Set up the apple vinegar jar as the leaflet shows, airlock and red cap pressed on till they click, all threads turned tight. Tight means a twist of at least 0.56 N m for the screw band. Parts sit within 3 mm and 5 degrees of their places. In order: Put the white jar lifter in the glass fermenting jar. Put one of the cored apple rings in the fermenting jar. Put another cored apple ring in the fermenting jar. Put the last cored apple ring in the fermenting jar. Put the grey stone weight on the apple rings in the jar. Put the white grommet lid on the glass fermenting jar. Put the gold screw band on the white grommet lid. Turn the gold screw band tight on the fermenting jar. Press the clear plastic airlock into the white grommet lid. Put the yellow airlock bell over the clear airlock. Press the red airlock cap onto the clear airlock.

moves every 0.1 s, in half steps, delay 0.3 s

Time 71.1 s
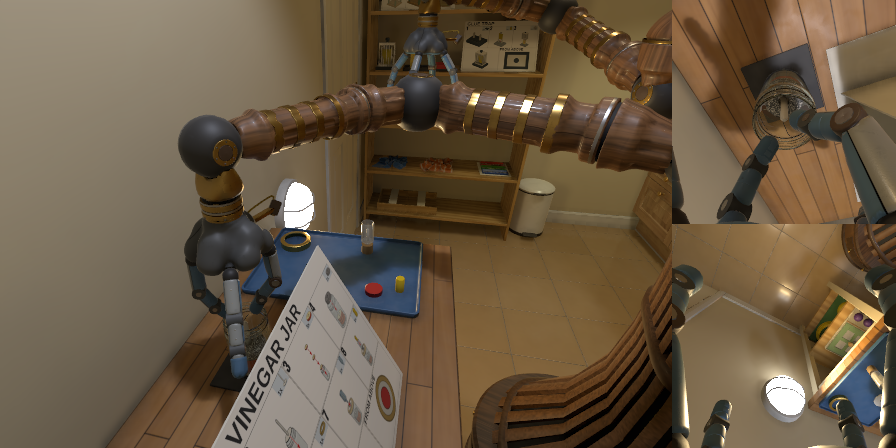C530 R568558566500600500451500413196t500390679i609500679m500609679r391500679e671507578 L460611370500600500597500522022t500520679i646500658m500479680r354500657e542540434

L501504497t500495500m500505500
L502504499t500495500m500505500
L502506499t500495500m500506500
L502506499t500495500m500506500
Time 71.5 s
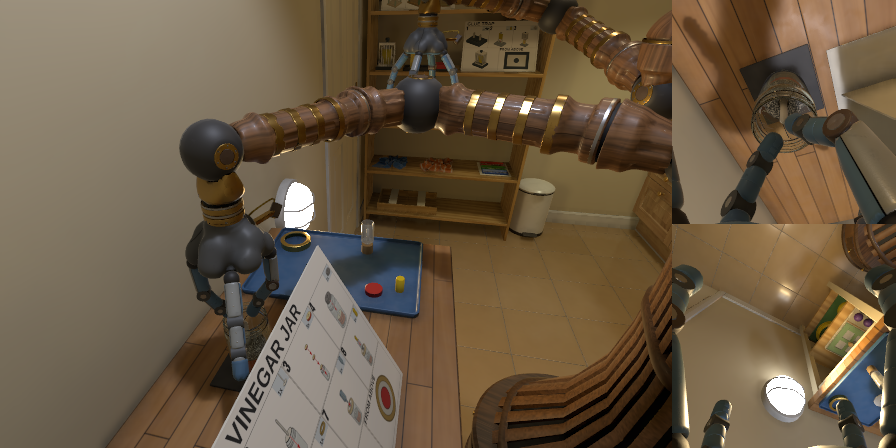C530 R568558566500600500451500413196t500390679i609500679m500609679r391500679e671507578 L460612370500600500597500522009t500514679i646500658m500486679r354500657e542541435

L502506499t500496498i499500501m500505497r501500501
L503504498t500493496i495500504m500510494r505500505
L502504496t500495498i494500505m500506497r507500506
L501506497t500495498i494500505m500507497
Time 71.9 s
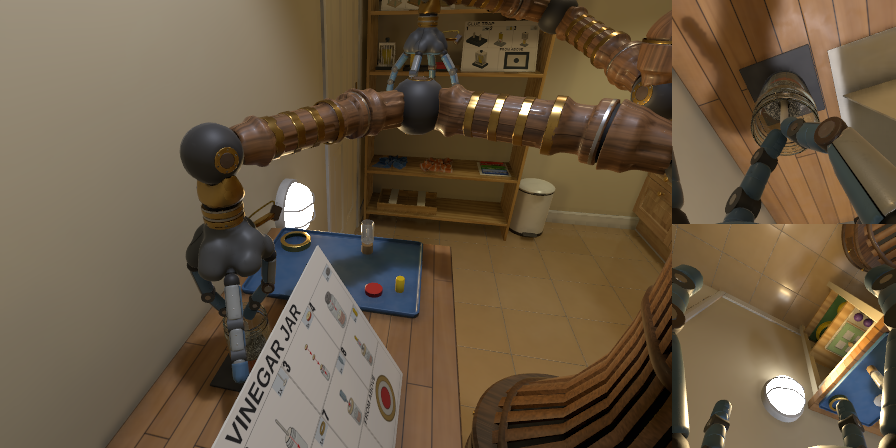C530 R568558566500600500451500413196t500390679i609500679m500609679r391500679e671507578 L460614370500600500597500522000t500509680i646500658m500491680r354500657e542542435

L502506499i494500505r505500504
L502506499t500496498i495500504m500506497r504500503
L502506499t500497498i498500501
L502506499t500498498i501500499
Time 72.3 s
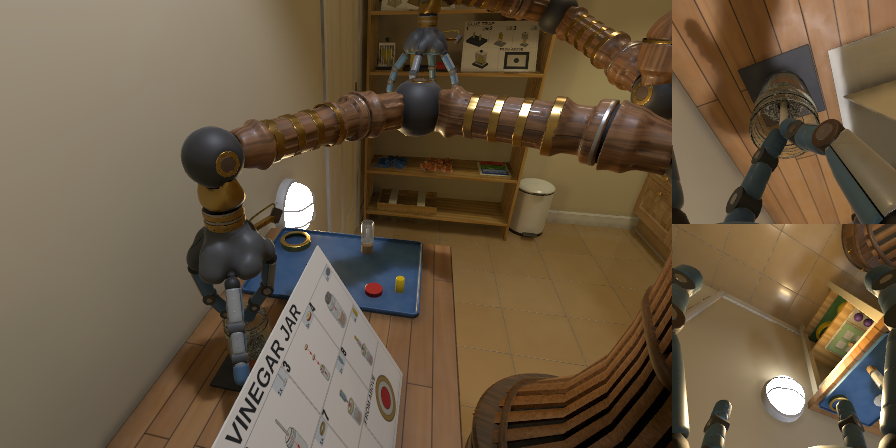C530 R569558566500600500451500413196t500390679i609500679m500609679r391500679e671507578 L460615370500600500597500522000t500507679i640500663m500492680r360500662e542543434

L502506499t500496497i498500501m500507495r504500502
L501504502i493500505r506500504
L502504503m500507496r508500505
L502504503t500495498i492500505m500508496r508500505
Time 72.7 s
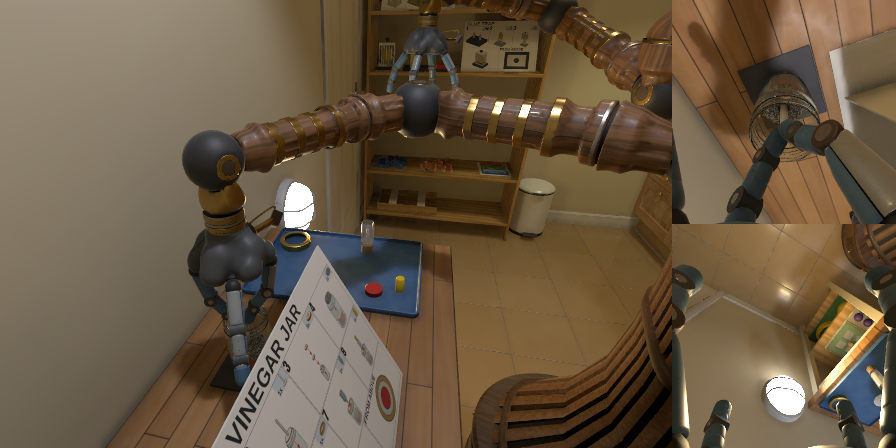C530 R569558566500600500451500413196t500390679i609500679m500609679r391500679e671507578 L460616370500600500597500522000t500506678i636500666m500494679r363500665e542544435

L502502503r508500505
L501502504i496500502r507500504
L500502507i495500502
Li495500502
